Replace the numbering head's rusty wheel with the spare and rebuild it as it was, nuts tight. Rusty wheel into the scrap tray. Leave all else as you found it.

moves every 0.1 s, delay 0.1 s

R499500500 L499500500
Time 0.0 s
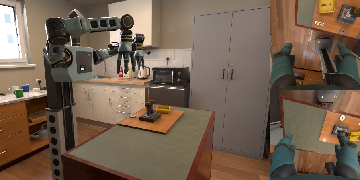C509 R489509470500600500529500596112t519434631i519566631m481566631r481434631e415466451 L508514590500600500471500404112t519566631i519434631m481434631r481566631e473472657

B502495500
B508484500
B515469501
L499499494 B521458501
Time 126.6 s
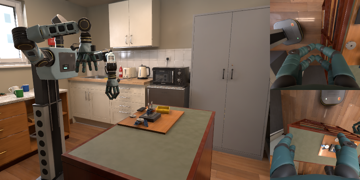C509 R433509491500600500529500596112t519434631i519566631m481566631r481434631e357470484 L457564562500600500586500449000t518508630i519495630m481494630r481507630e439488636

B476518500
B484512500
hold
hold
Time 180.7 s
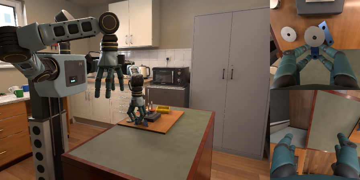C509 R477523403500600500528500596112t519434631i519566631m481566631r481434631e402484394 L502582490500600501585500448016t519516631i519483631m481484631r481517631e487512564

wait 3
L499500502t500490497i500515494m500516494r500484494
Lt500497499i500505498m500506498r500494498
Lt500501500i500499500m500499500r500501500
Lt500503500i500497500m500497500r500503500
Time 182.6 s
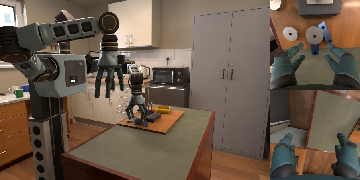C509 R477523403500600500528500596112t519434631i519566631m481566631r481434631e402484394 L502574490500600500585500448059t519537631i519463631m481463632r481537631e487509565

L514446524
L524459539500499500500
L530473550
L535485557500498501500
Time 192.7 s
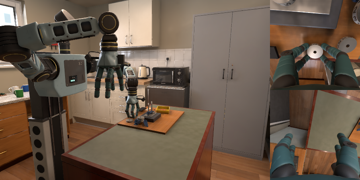C509 R477523403500600500528500596112t519434631i519566631m481566631r481434631e402484394 L495587530500600500456500410028t519522632i519478631m481479632r481522631e479514603

Lt500497499i500503499m500503499r500498499
Lt500494497i500508497m500508497r500492497
Lt500491496i500514495m500514495r500487495
L500500502t500489496i500514495m500514495r500486495
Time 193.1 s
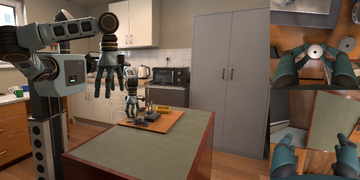C509 R477523403500600500528500596112t519434631i519566631m481566631r481434631e402484394 L495587530500600500456500410026t519522631i519479631m481480631r481521631e479514603

L499494502
L500485501500499500500i500513496r500487496e501491500
L503467501500495500500t500491498
L507452500500488500500
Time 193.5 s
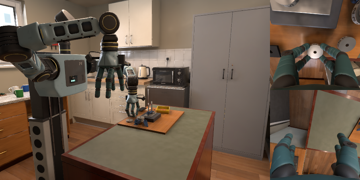C509 R477523403500600500528500596112t519434631i519566631m481566631r481434631e402484394 L496583530500600500457500410025t519520631i519480631m481480631r481520630e479512603

L518445499500473500500
L529447498500457500500
L539455497500445500500
L543462497500439500500
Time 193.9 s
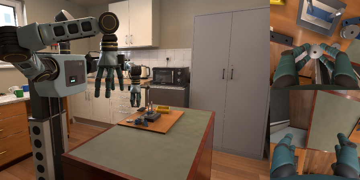C509 R477523403500600500528500596112t519434631i519566631m481566631r481434631e402484394 L502568530500600500489500401025t519520631i519480631m481480631r481520630e479507603

L544466497500438500500e509485480
L543470497500437500500
L541478497500440499500
L537489498501445499500
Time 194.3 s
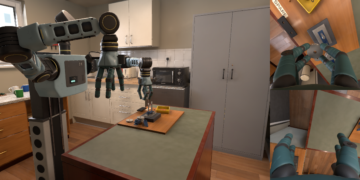C509 R477523403500600500528500596112t519434631i519566631m481566631r481434631e402484394 L518557528499600500558500419025t519520631i519479631m481480631r481520630e482503597

L526504499501461499500
L515514500500478499500
L505515500
L501510501
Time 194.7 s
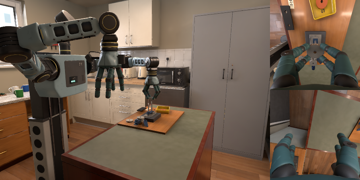C509 R477523403500600500528500596112t519434631i519566631m481566631r481434631e402484394 L526558527499600500587501451025t519520631i519479631m481480631r481520630e484502592

hold
hold
L498499500500500500500
hold
hold
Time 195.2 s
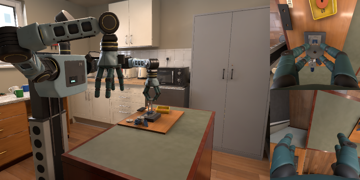C509 R477523403500600500528500596112t519434631i519566631m481566631r481434631e402484394 L527560528500600500587500452025t519520631i519479631m481480631r481520630e484503592

L499499501
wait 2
L499500500500501500500
L498501500500503500500
hold
L498501500
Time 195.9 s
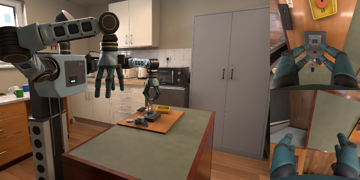C509 R477523403500600500528500596112t519434631i519566631m481566631r481434631e402484394 L526560527500600500587500450025t519520631i519479631m481480631r481520630e484504591

L499502501
L499504501
L499506501
L499508501
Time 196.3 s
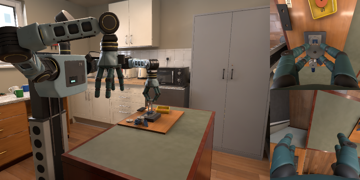C509 R477523403500600500528500596112t519434631i519566631m481566631r481434631e402484394 L526561527500600500586500449025t519520631i519479631m481480631r481520630e484504591

L499510501
L499510501
L499507501
hold
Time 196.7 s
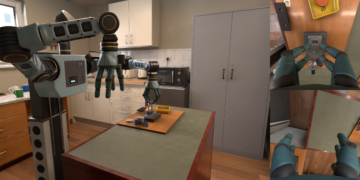C509 R477523403500600500528500596112t519434631i519566631m481566631r481434631e402484394 L526564527499600500586501449025t519520631i519479631m481480631r481520630e484505591

hold
hold
hold
L499507501i501514496m501513496r501488497
L499517501
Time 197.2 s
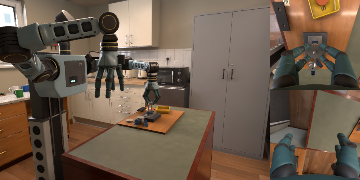C509 R477523403500600500528500596112t519434631i519566631m481566631r481434631e402484394 L526565527500600500586500449025t519520631i519479631m481480631r481520630e484506591

L499527501t499492497i501514495m501513496r501488496
L499531501
L499525501
L499517501
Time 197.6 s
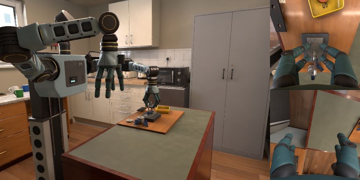C509 R477523403500600500528500596112t519434631i519566631m481566631r481434631e402484394 L526572527499600500586501449025t519520631i519480631m481480631r481520631e484509591

L499508501
hold
hold
hold
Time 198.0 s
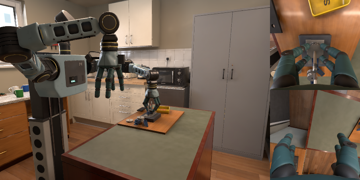C509 R477523403500600500528500596112t519434631i519566631m481566631r481434631e402484394 L526577527499600500586501449025t519521631i519480631m481480631r481520631e484511591

Lt500494498i501510497m501510497r501491497
L499498500t500498499i500504499m500503499r500497499
L499492500t500501500i500499500m500499500r500501500
L499484500t500503500i500497500m500497500r500503500
L499472501t500505500i500495500m500495500r500505500
L499462501t500506500i500494500m500493500r500506500
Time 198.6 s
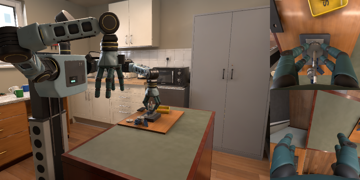C509 R477523403500600500528500596112t519434631i519566631m481566631r481434631e402484394 L526574527500600500586500449030t519523631i519477631m481478631r481522631e484510591

L499456501t500504500
L498453500i500497500m500497500e500479498
L496450496m500499500
L492451490
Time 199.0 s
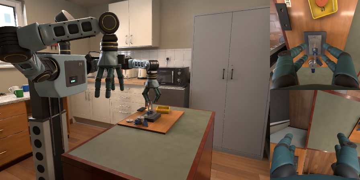C509 R477523403500600500528500596112t519434631i519566631m481566631r481434631e402484394 L526559527500600500586500449039t519528631i519472631m481472631r481527631e484505592

L484471477
L476495465
L471520457
L469532455
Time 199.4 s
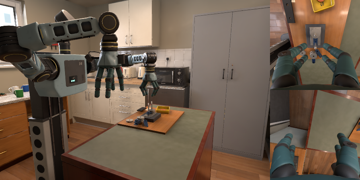C509 R477523403500600500528500596112t519434631i519566631m481566631r481434631e402484394 L520552517500600500586500449039t519528631i519472631m481472631r481528631e485500586

L469539454
L468540454
L468540455
L469539457
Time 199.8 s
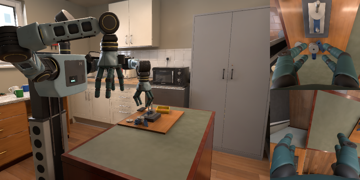C509 R477523403500600500528500596112t519434631i519566631m481566631r481434631e402484394 L509566501500600501586501449039t519528631i519472631m481472631r481528631e487505574

L474532463
L481524472
L488514484
hold
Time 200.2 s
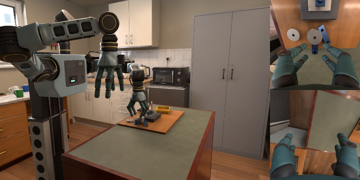C509 R477523403500600500528500596112t519434631i519566631m481566631r481434631e402484394 L502575491499600501586501449039t519528631i519472631m481472631r481528631e487509566

hold
L499500501
hold
hold
hold
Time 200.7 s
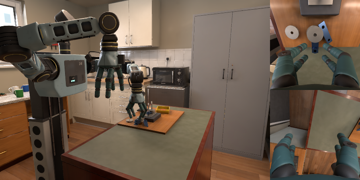C509 R477523403500600500528500596112t519434631i519566631m481566631r481434631e402484394 L501576490500600500586500449039t519528631i519472631m481472631r481528631e487510564

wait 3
L499507502t500496500i500505500m500505500r500496500
L500515502
L499519502t500496500i500505500m500505500r500496500
L500517501t500496500i500505500m500505500r500496500
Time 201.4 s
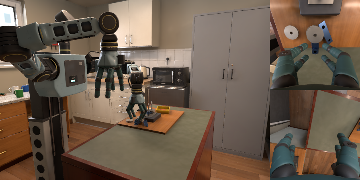C509 R477523403500600500528500596112t519434631i519566631m481566631r481434631e402484394 L501579490499600500586500449033t519524631i519476631m481476631r481525631e487512564

L499511501t500496500i500505500m500505500r500496500
Lt500496500i500505500m500505500r500496500
Lt500496500i500505500m500505500r500496500
Lt500496500i500505500m500505500r500496500
